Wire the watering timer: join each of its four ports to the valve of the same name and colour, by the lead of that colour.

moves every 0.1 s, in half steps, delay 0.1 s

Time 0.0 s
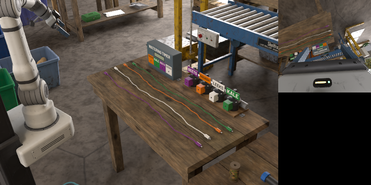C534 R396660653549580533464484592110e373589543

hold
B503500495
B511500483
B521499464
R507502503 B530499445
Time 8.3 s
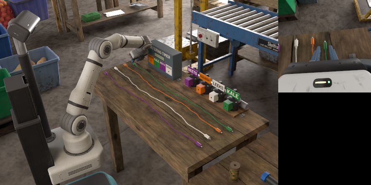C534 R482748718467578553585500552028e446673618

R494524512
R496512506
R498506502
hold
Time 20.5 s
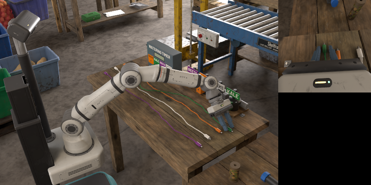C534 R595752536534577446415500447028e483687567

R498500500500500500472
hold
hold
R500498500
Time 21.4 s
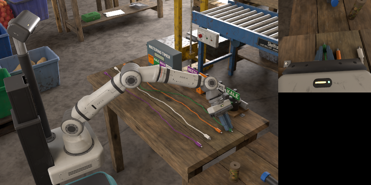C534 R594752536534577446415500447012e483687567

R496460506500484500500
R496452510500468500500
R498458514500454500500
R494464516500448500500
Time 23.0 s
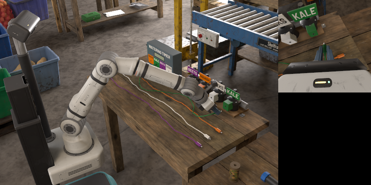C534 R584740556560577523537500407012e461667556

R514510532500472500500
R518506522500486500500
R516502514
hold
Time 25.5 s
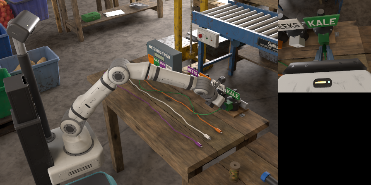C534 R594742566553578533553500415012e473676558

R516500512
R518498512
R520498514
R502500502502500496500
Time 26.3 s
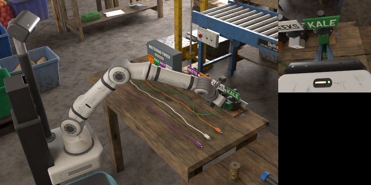C534 R594742567553578533553500415012e473676558

hold
R500498500502500496500
R498498500
R498498498
hold
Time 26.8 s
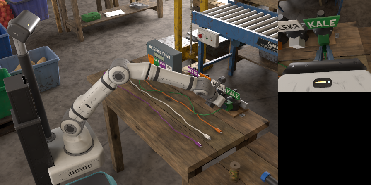C534 R594742567555577534553500415012e472675558

hold
R498498498500500500523
hold
hold
hold
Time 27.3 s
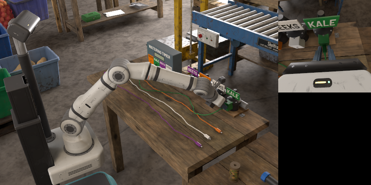C534 R594742566555577534553500415033e472675558

hold
hold
R488488500500498500500
R468470498
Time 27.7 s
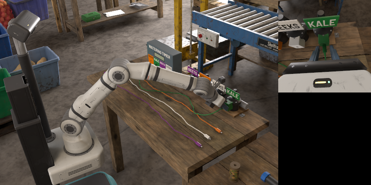C534 R594742566554577534553500415035e471675558

R444458517500492500500
R423458549500482500500
R415470579498476500500
R415482593498474502500
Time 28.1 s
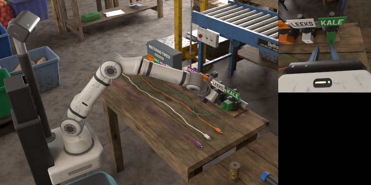C534 R580733573551576539561500420035e458665561

R421494601500472502500
R423498605500470502500
R423496605500470502500
R423496605500468500500
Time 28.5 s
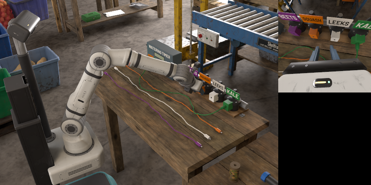C534 R563732595542577548576499435035e448659567

R423496603500466500500
R423496603500466502500
R423498603500466502500
R421498603500466500500
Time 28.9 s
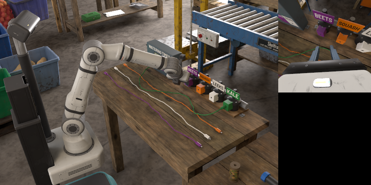C534 R544731621527577557591499458035e441656572

R421498603500466500500
R421498601500464500500
R421502601500464502500
R419502599500466502500
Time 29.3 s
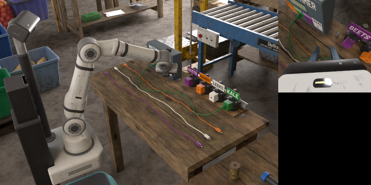C534 R529731640513578562598499480035e437655578

R417502597500466500500
R417504597500464500500
R419506597500466502500
R419506597500468502500
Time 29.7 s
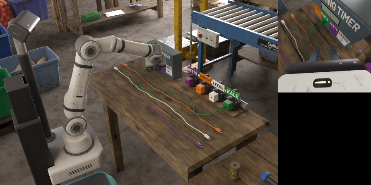C534 R509732665495578562600500509035e435655584

R417504597502468500500
R419504597502468500500
R419506595500470500500
R419510595500470500500
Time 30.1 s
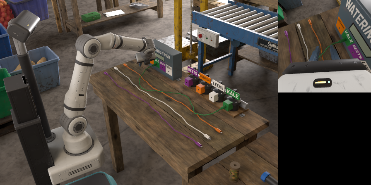C534 R493733683482578560595500530035e435657593

R421516595500472500500
R425526595500474502500
R435532583500478502500
R453534564502484500500
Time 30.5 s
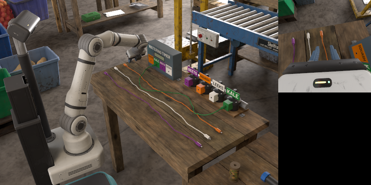C534 R474739706469579553586500550035e437662606

R470528542502490500500
R482520524
R492508512
hold
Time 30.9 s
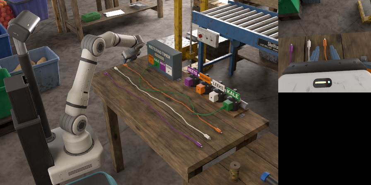C534 R470743712466578552584500554035e437665611

R500500500
hold
hold
R496510508500500500493
R490522516
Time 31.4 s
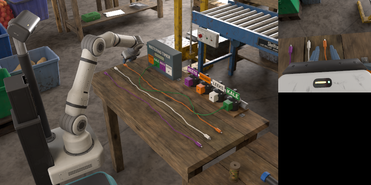C534 R470743712466578553584500554035e437666611

R486532522500502500500
R486536522
R490530516
R494522510
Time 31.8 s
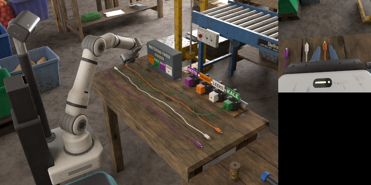C534 R467751717467578553585500553028e438668615

R496510504
R498506502
hold
hold
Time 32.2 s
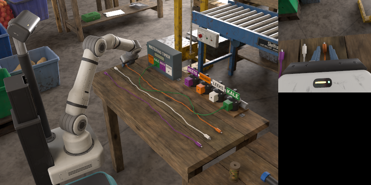C534 R466753718467578553585500553028e438669616

R500500498500500500471
hold
hold
hold
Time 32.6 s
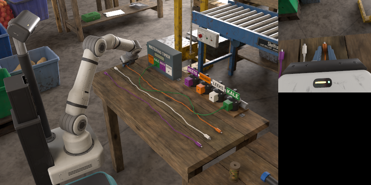C534 R466753718467578553585500553013e438669616

hold
hold
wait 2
R504478498500508500500
R510458494500516500500
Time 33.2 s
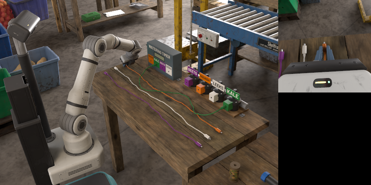C534 R467751718468578554586500551012e438668615

R514448492500532500500
R520454492500546500500
R526460490500552500500
R532468486500554500500
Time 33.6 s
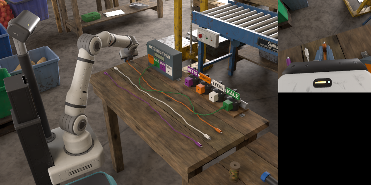C534 R471741716485578561597500523012e432662607

R536480486500554500500
R540486484500554498500
R542494482498554500500
R540498478498554500500
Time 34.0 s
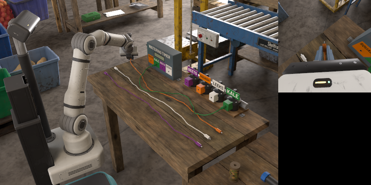C534 R479738712511578561598500483012e427658603

R538500474500554500500
R536500472500554500500
R534504470500554500500
R534508466500554500500
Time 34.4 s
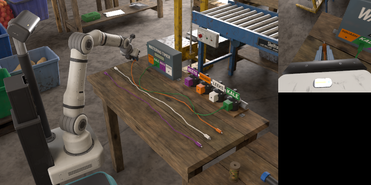C534 R488739705536578550581500442012e424657601

R536510464500556500500
R540512468500554500500
R542512482500542500500
R540510496500528500500
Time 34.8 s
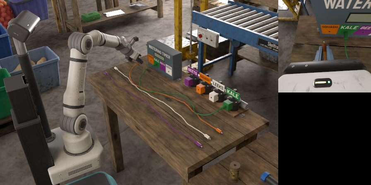C534 R497741700551579535557500418012e425658603

R530506504500514500500
R520502506
R510500504
hold
